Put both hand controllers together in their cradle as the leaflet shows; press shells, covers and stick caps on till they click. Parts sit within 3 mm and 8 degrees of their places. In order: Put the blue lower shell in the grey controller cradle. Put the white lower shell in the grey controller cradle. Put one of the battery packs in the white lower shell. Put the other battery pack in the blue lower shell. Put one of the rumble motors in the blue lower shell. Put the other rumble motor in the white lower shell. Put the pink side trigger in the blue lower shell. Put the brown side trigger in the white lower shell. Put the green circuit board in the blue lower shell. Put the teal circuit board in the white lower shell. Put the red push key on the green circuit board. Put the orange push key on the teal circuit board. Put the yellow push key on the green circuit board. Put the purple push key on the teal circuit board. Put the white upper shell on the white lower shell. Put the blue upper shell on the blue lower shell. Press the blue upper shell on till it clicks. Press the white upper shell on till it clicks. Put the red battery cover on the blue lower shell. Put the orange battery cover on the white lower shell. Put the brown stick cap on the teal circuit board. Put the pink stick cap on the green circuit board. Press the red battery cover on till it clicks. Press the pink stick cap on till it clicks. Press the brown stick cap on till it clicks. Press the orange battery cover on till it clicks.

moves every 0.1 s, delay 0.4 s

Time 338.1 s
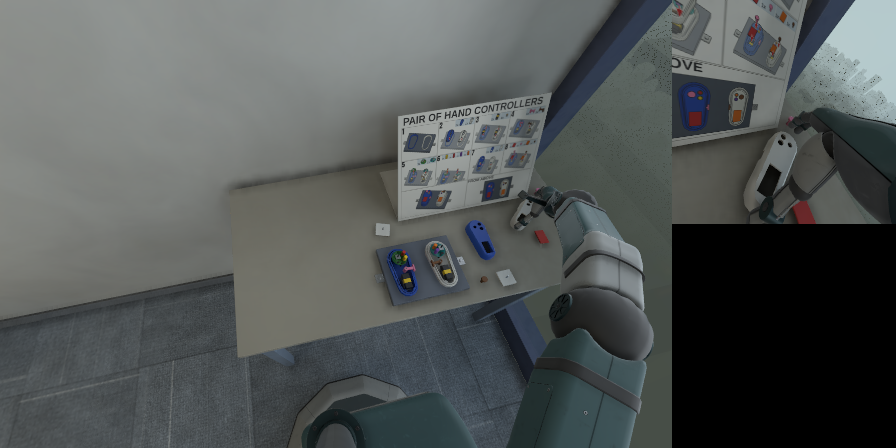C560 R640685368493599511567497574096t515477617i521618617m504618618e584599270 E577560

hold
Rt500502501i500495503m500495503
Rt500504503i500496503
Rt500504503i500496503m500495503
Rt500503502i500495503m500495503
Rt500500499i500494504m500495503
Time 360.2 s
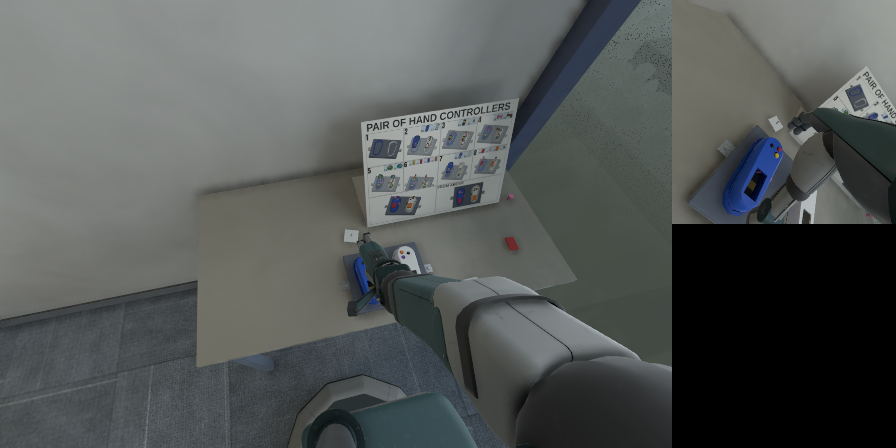C560 R520668316507600505477497597096t516478617i522616618m504617619e532540243 E577560

Rt476539480i501507492
Rt488510497i499499501m500501499
Rt494495507i494478519m499478517
Rt491480513i491445530m499431521
Rt480468511i492419522m501401488
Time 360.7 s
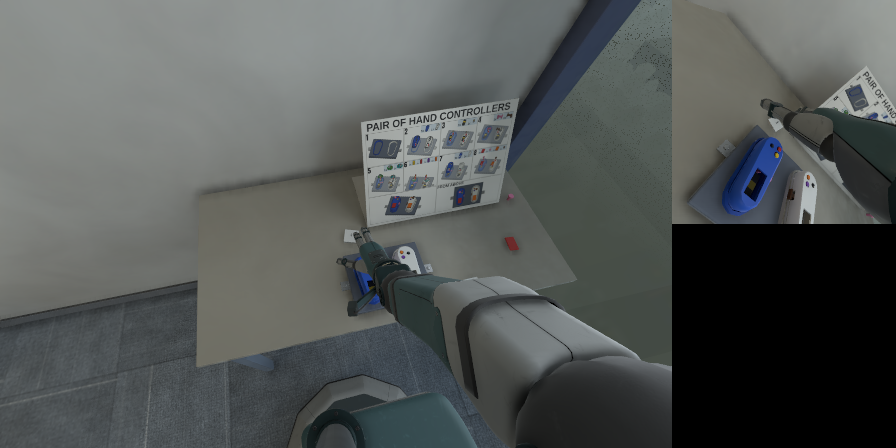C560 R520669316507600505477497597044t576587581i526640600m504651604e532540243 E577560

Rt469459500i497435508m503421458
Rt472465492i501463498m502464457
Rt481479493i501489498m501492479
Rt490489496i500497499m500498493
Rt496497497i500497499m500500495
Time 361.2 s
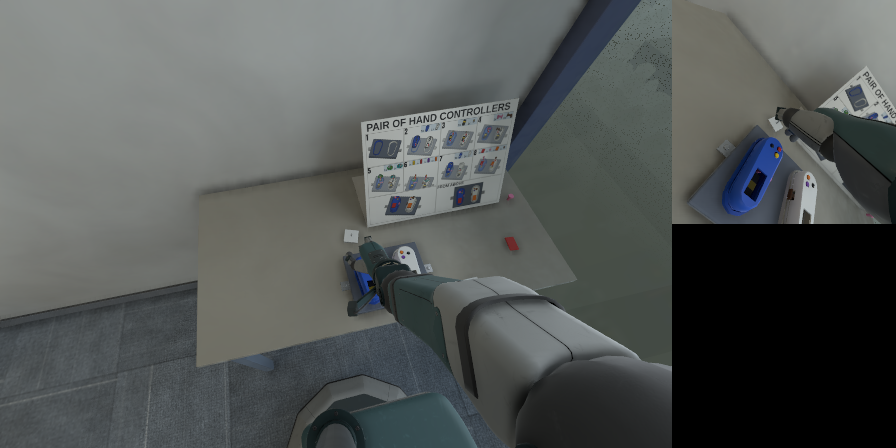C560 R520669316507600505477497597000t552581589i516589628m504579621e532540243 E577560

R500498500t497497498i500494498
R501494501502501501500
R502495502506503503500
R502501502511504505500
R502506501513505506500
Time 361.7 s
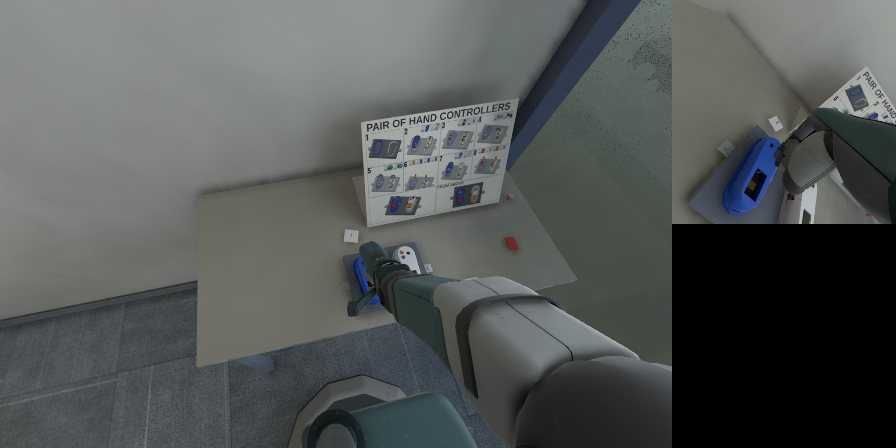C560 R520669316507600505477497597000t523546581i517552626m506543577e532540243 E577560

R502508499514505506500
R501508498512504505500
R501508498509502504500
R501506499505501502500
R500503499502501501500
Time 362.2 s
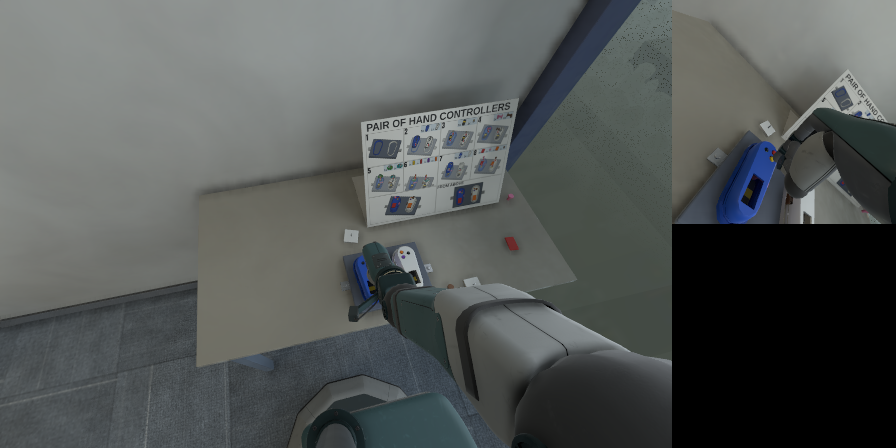C560 R520668317500598521484479597000t521544580i517548624m506544575e532542246 E577560

hold
hold
hold
R500506500
R500512500
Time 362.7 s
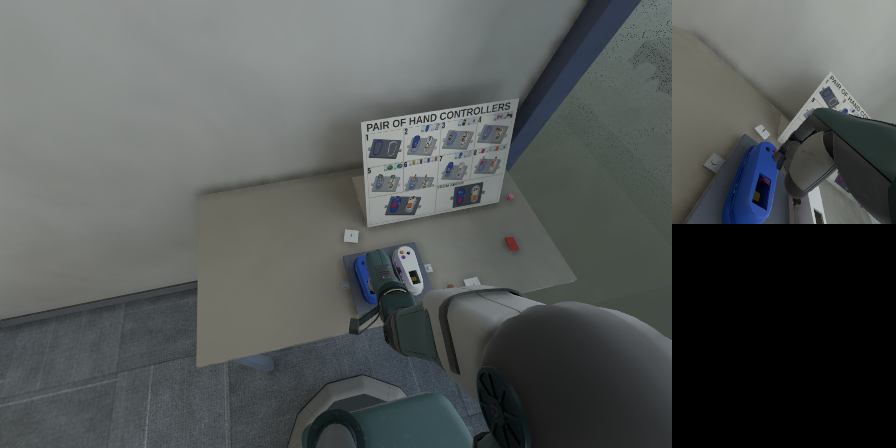C560 R520671317496595532489468594000t521544580i517548624m506544575e532545251 E577560

R500513501
R500512500
R500513498i500499500
R501517499
R501519500i500499500
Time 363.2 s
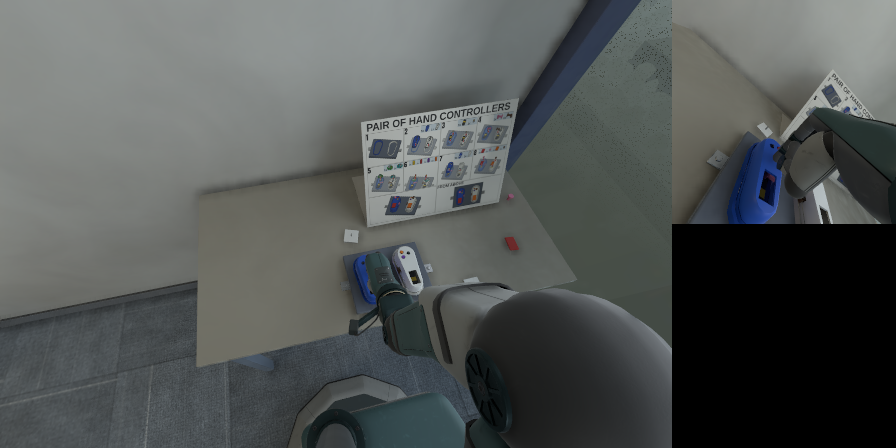C560 R520674317496595532489468594000t521544580i517548624m506544575e532547253 E577560

R500521500i500501500
R501522500i500502501
R500502502499500500500
hold
hold
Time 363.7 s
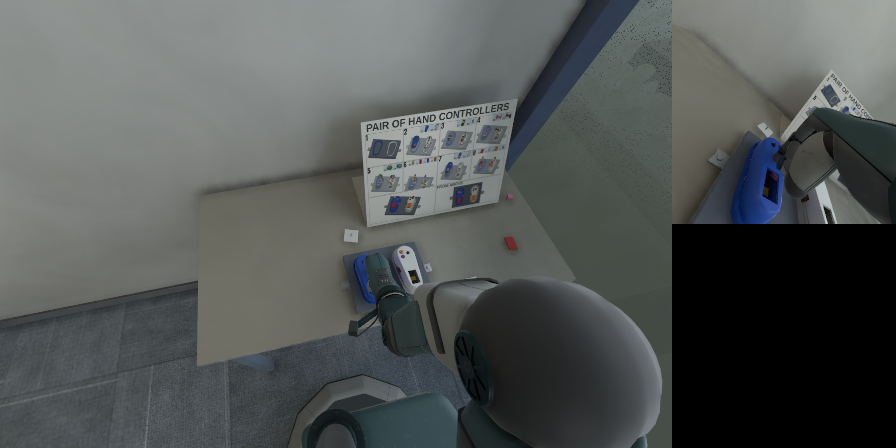C560 R520676318496594535489465593000t521544580i517547624m506544575e531550257 E577560

R501502499i500501500
hold
R501501500i499500500
R500500499i499501500
R500500499i499502501
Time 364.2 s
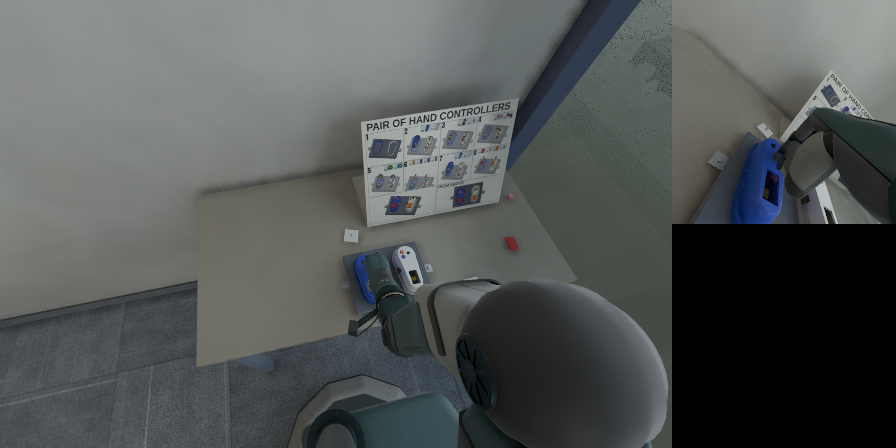C560 R520675318495594535490465593000t521544580i517549625m506544575e531549256 E577560

R501498498499500499500i500501500
R502494497498500499500i500499500
R504486498498500499500i500499500
R510480501499502499500
R527484506500507500500
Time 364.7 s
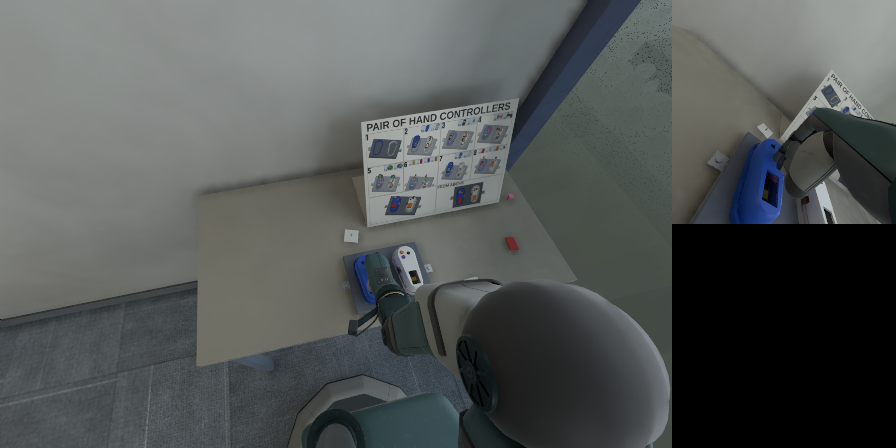C560 R520675318495594534489465593000t521544580i517549625m506544575e531549255 E577560

R545492511500511500500
R553499513500513500500
R551504512500512500500
R536513507500508499500
R519519503500504499500
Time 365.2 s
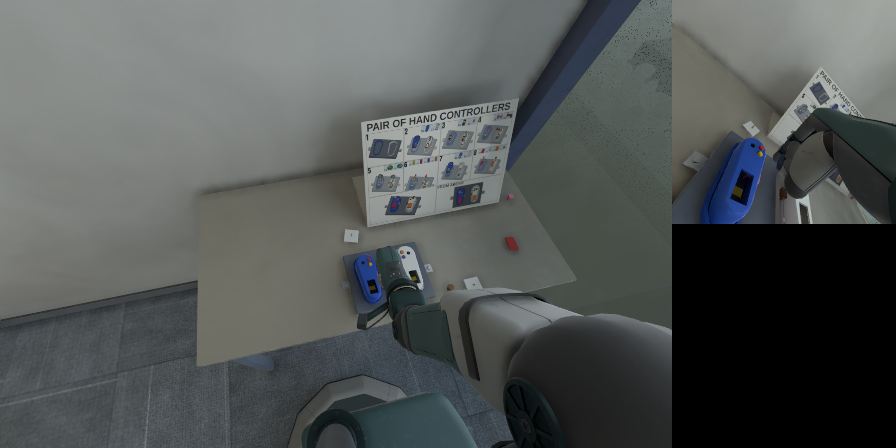C560 R529668319499595533495467594000t521544580i517548625m506544575e535544249 E577560

R508519501
R503516500
R501513499
R500516499
R501519500
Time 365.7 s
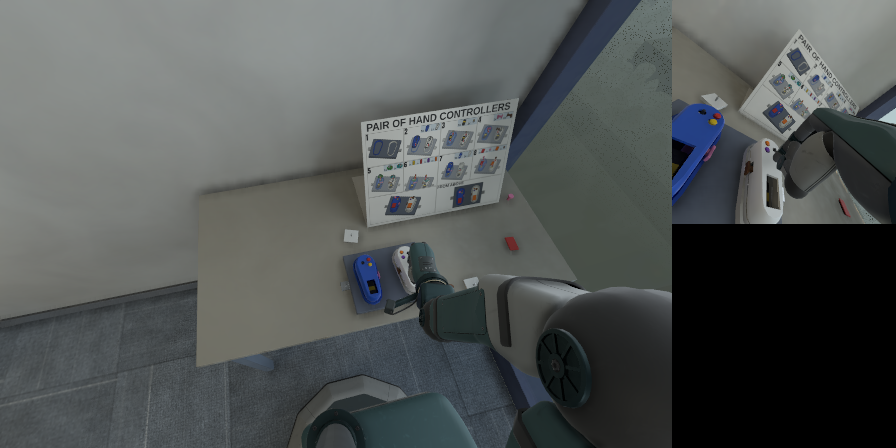C560 R547674323503595532509468594000t521544580i517548625m506544575e543548254 E577560

R501521500
R501522499
Ri500501500
hold
Ri500502501
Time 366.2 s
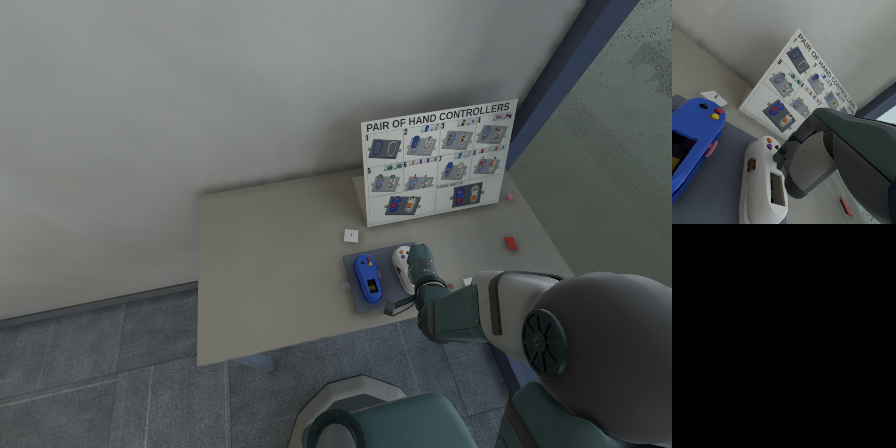C560 R547676325504594535509465593000t521544580i517547624m506544575e544551259 E577560

R501520500
R501514500
R501507501
R501501501i499500500
R501494500i499500500
R501487500i500500499
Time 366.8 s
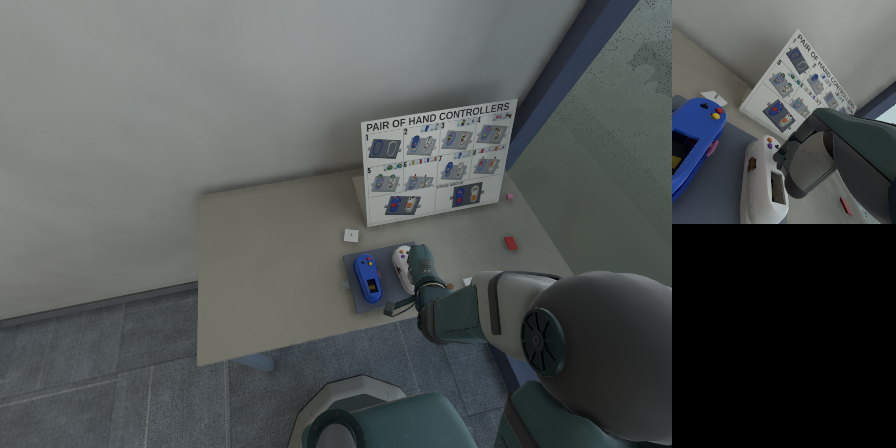C560 R547676324503593536510464593000t521544580i517548625m506544575e544551259 E577560

R500484500i500499500
R500490500
R500497500
hold
hold
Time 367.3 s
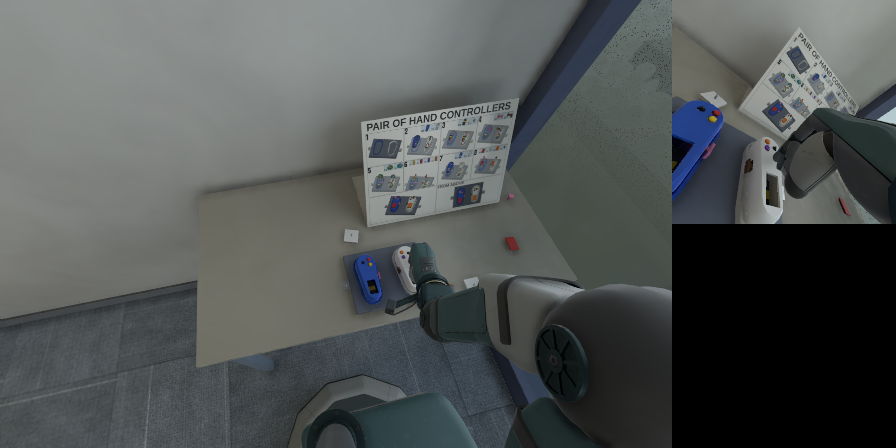C560 R547672323504595532509467594000t521544580i517548624m506544575e544547253 E577560

R500493500
R500488500
R500491499
R500497500
hold
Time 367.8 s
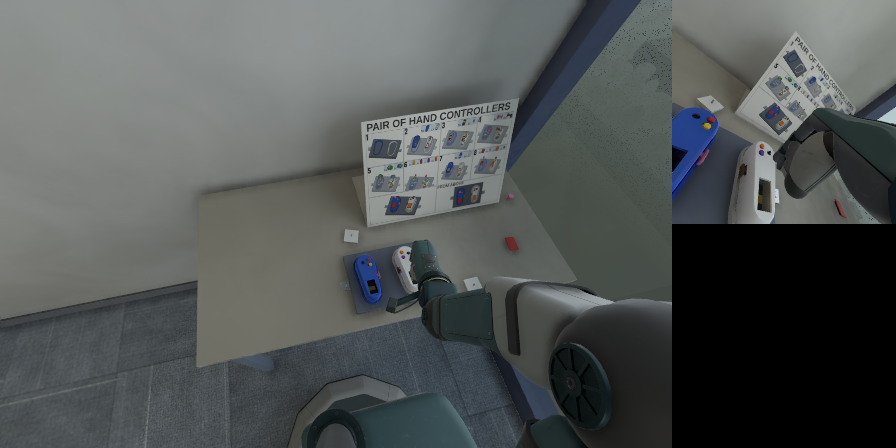C560 R547670323504595532509467594000t521544580i517548625m506544575e543546251 E577560

hold
hold
Rt500500508i499509502
Rt498492529i497527504
Rt496468542i498545502
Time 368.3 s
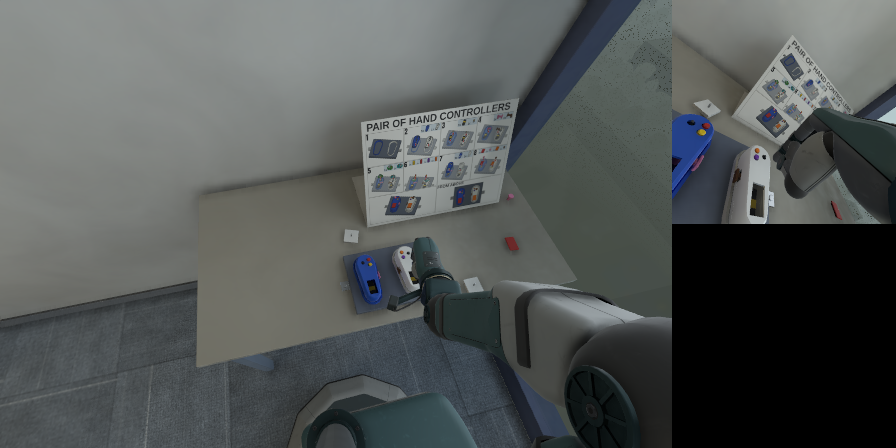C560 R547667323504595532509468594000t521544580i517548625m506544575e543543248 E577560

Rt495450532i499546497
Rt497455514i501531495
Rt499472500
hold
hold
R503492501500500499500t500509501i500494502
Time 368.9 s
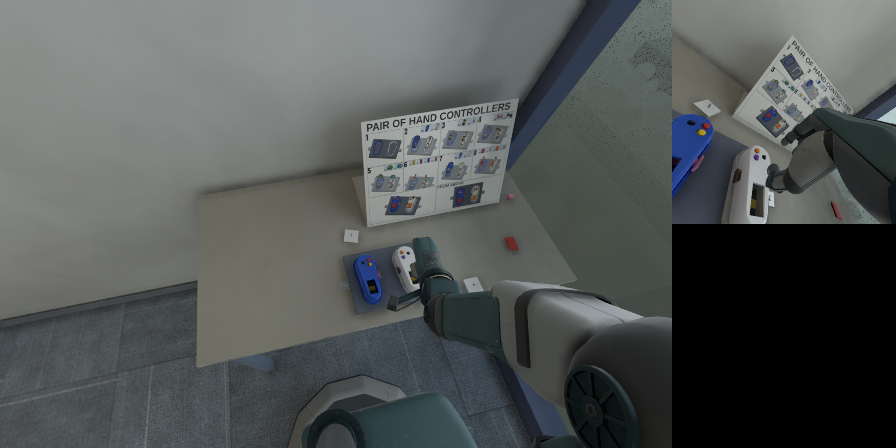C560 R547667323504595532509467594037t517516623i515592627m506544575e543543248 E577560

R510484502499500497500t500516500i500489502
R525484506498501494500t500515498i500488501
R540489511497502491500t500511493i500489497
R549493514496502490500t500512485i500490491
R553495515496502490500t500509486i500488483
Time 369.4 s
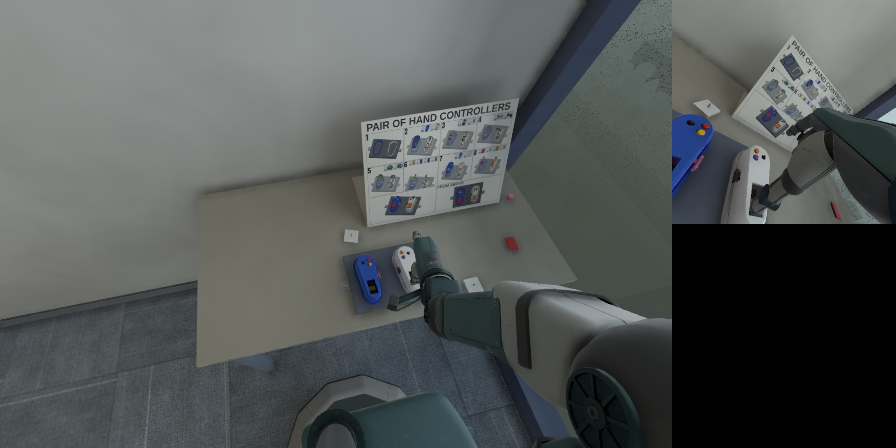C560 R547665323504595532509468594069t516491624i516604624m506544575e543543247 E577560

R554497514496502490500t500503499i500496497m500500499
R555498514495502490500t500499500i500499496
R555498514495501490500t500500498i500500499
R555500514495500490500t499504496i500496497m500500498
R555502514494500491500t499505497i500496499m500500497
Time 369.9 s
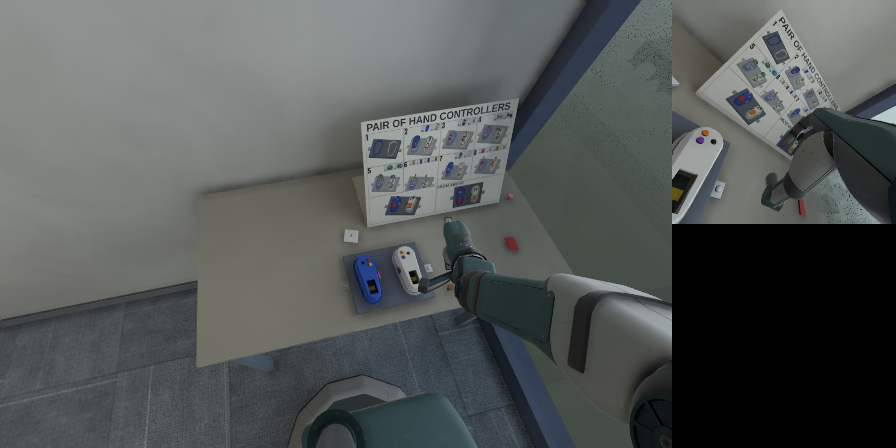C560 R568660329519594526507472596034t516514611i516582616m506544575e549541244 E577560

R555503514494500491500m500500497
R554506514494499491500m500500497
R553511513494498491500i500499499m500500497
R546523512494497491500t501500500i500499499m500500497
R537535509494496492500m500500497
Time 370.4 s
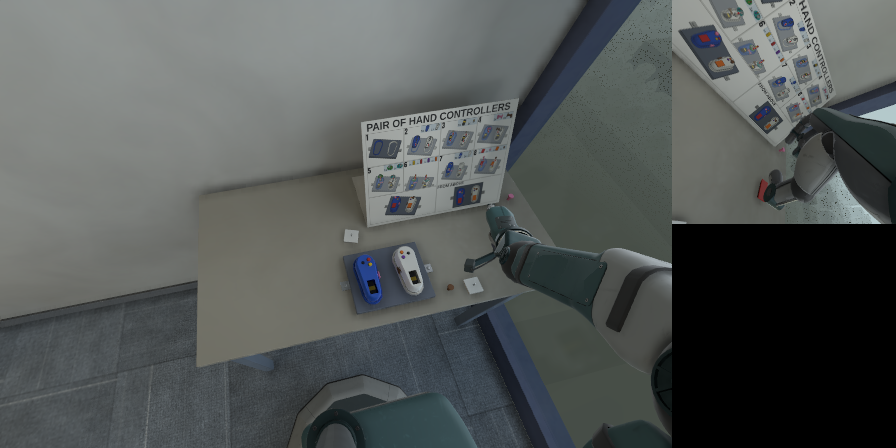C560 R598660337536592516504481598029t515517609i516578613m506544572e559547249 E577560

R521543505494494492500m500500497
R507545502495493493500t500496499i500503496m500500506
R500538500496494495500m500499508
R499529499498496497500m500500506
R499515500499498498500m500500502
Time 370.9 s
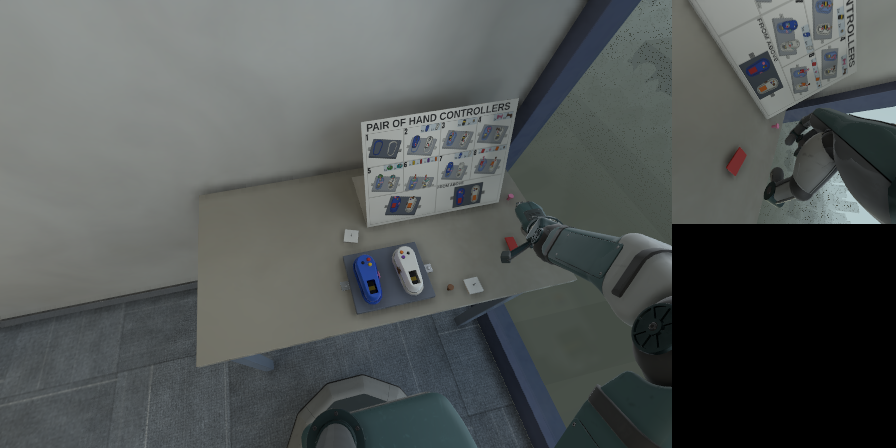C560 R624669344549587508497493600026t516519608i516576611m506544567e571561258 E577560

R499505500
hold
hold
R500507500
R499513500
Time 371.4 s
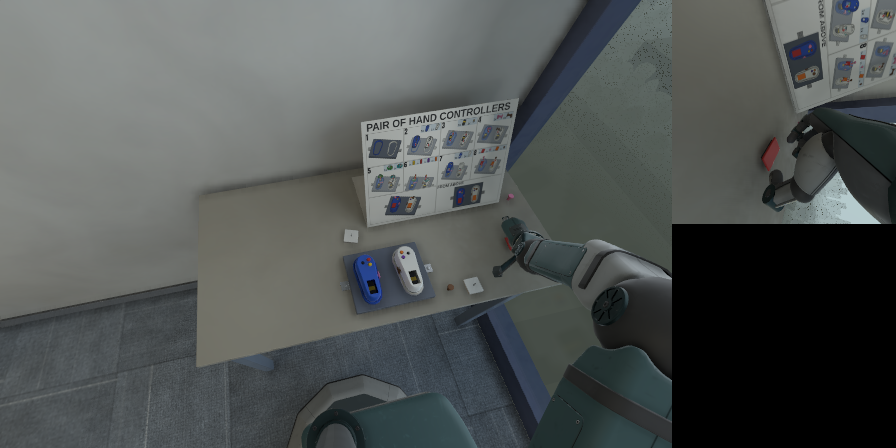C560 R626687344556583506488500599031t516515607i516579607m506543574e575572264 E577560

R500509500
hold
R500500500
R499502500t501504499i501495500
Rt501505499
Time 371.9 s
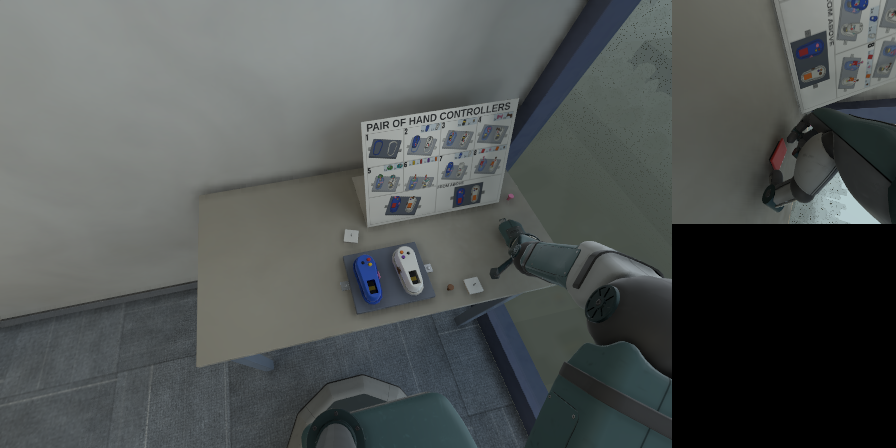C560 R626690344556583507488500599031t516515607i516579607m506543574e576575265 E577560

Ri501495500
Rt500504500i500495500
Ri500498500
Rt499500500
Rt500500499i500499499m500500498
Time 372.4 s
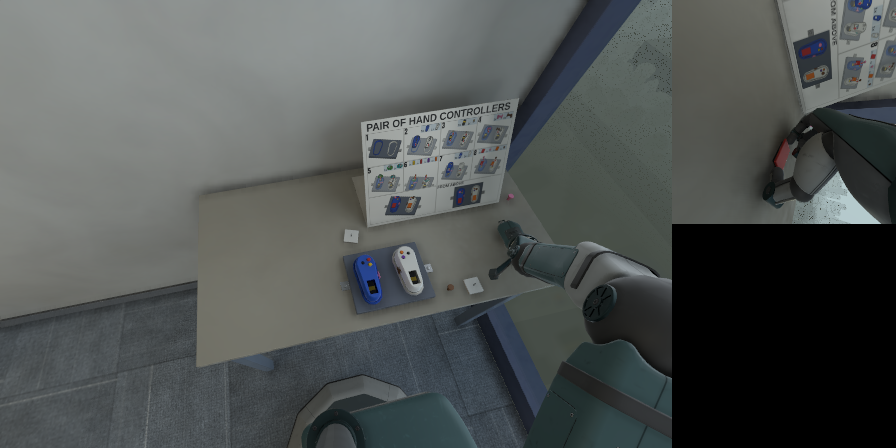C560 R626691344556583507488500599025t517519606i517574607m506543574e576575266 E577560

Rt500501499i500498499m500500497
Rm500500497
Rm500500497
Rt500502500i500497500
Rm500501498
R501500500500503503500
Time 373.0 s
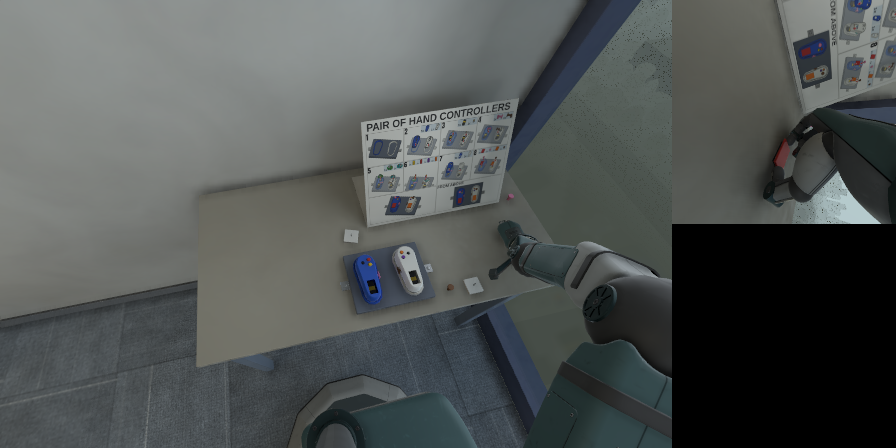C560 R626691344556583507488500599023t516520606i517573607m506543572e576575266 E577560

R501500500500506507500
R500500500499509510500
R500500500499511512500
R501500500500514514500
R501500500501516516500
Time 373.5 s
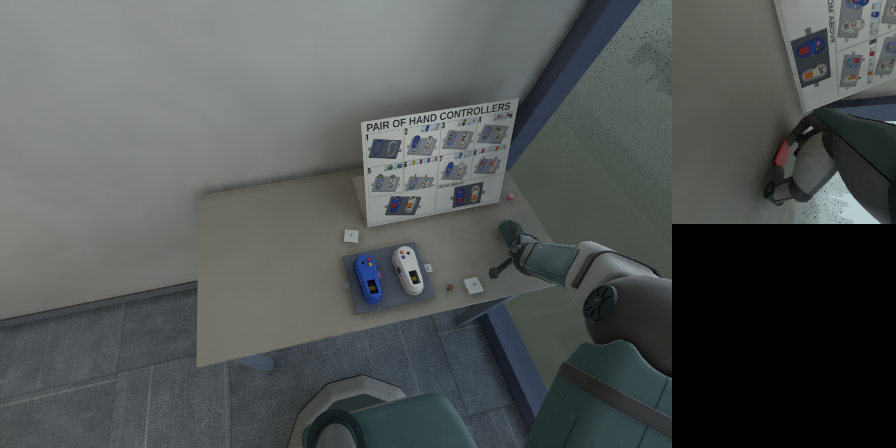C560 R626691344553584505491500600023t516520607i517572608m506544568e576575266 E577560

R500500500502518516500
R500499500504518515500
R500500499504517513500
R501500500504514510500
R501500500503511508500
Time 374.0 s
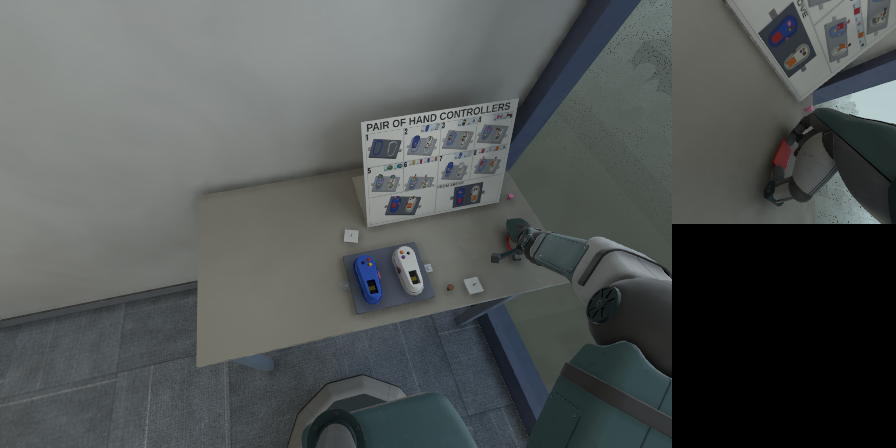C560 R625691344530595495515500599023t516520607i517572608m506544568e577576265 E577560

R501500500502508506500
R500500499501504503500
hold
hold
hold
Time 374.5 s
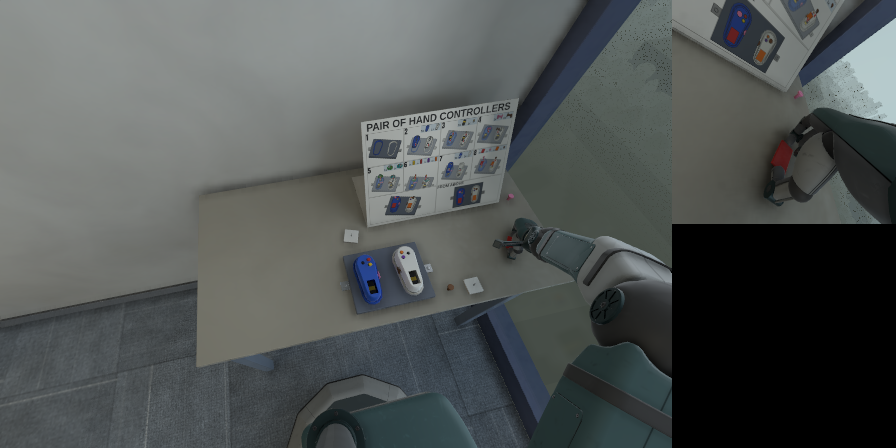C560 R624691344509600496541500591023t516520607i517572608m506544568e578576265 E577560

Rt500501500i500499500
Rt500499500i500499500
Rt500498500i500502500
Rt499496500i499504499
Rt498495501i499506499m500500502
Rt500497501m500499504
Rt501499500i500502500m500499504
Rm500500503
Rm500500502
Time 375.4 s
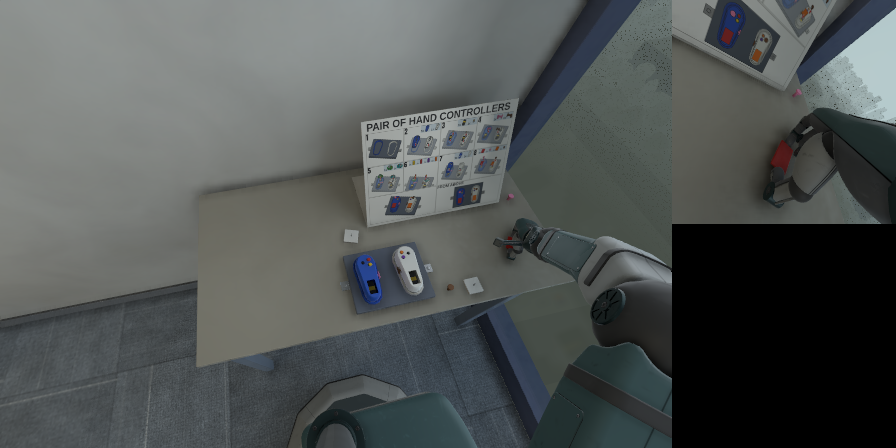C560 R624691344507600496543500590026t516518607i516574608m506544568e579576265 E577560

hold
Rm500500501
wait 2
Rt500505499i500495500
hold
Rt501505499i501495500
Rt501504500i501495500
Rt500501500i500500501
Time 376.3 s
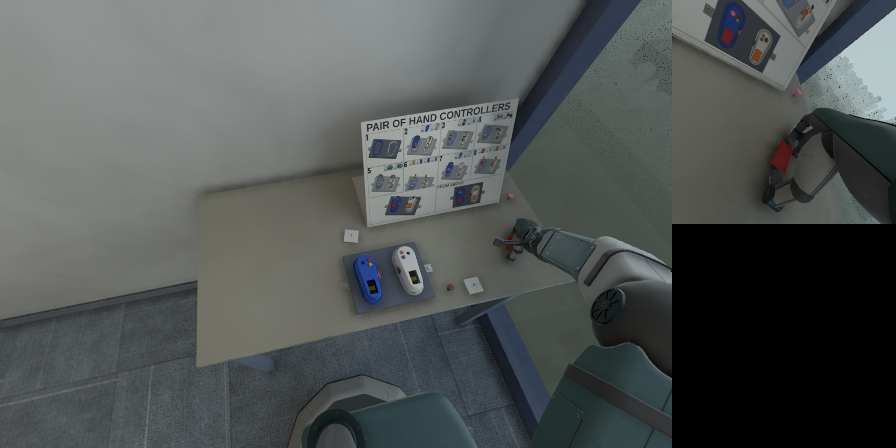C560 R624691344507600496543500590031t516515607i516578607m506543574e579576265 E577560

Ri500499500m500500499
Rt500501499i500497498m500500497
hold
Rt500503499i500495499m500500497
Rm500500497
Rm500500497
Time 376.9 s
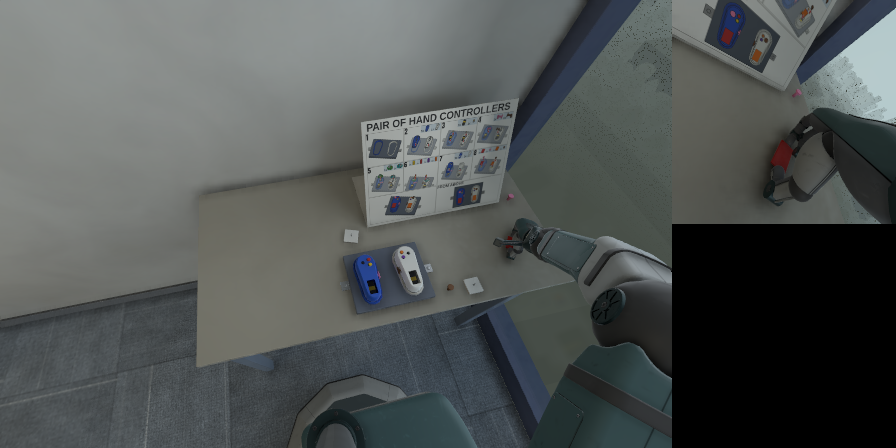C560 R624691344507600496543500590023t516520606i517573608m506544573e579576265 E577560

Rm500500497
Rm500500497
R500495500
R500485500i501496499m500501498
R499471499
R497458499
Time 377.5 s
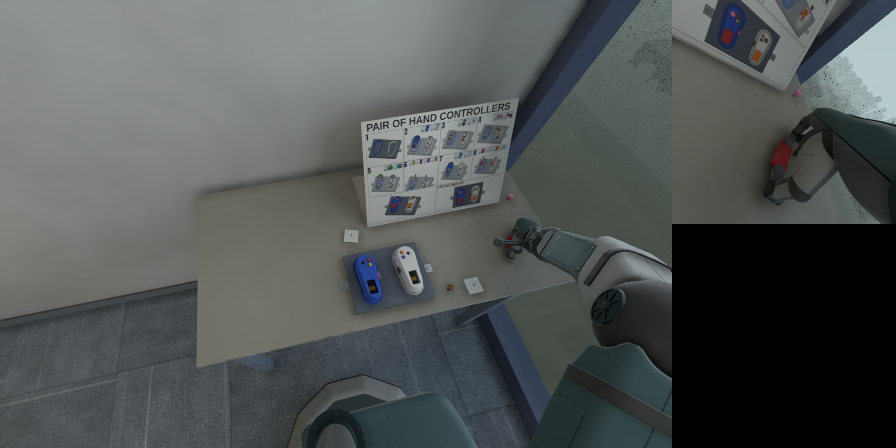C560 R624691344507600497543500590022t516521606i517572607m506544568e579576265 E577560

R486457495500499500500
R469466489500497500500
R456476485500495500500
R449485483499493500500
R447492483499493500500
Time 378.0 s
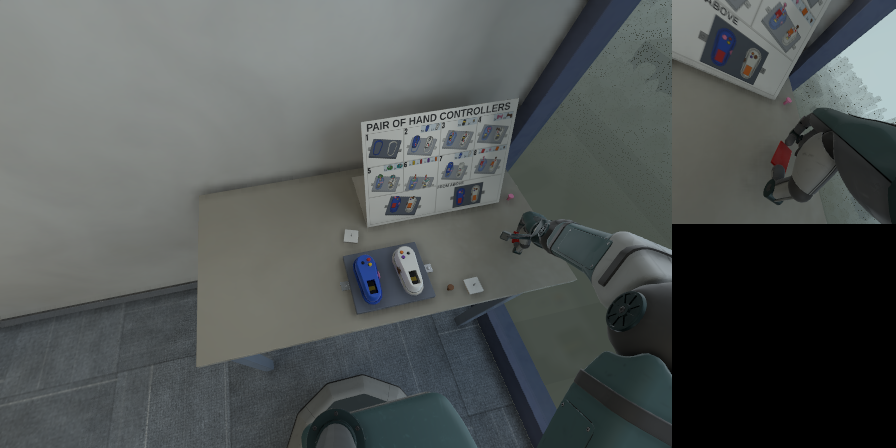C560 R623677343507600497543500590022t517521606i517572608m506545565e574565259 E577560

R446496483500493501500
R446498482500492501500
R446499482499491500500
R445499483499491500500
R445500483499491501500
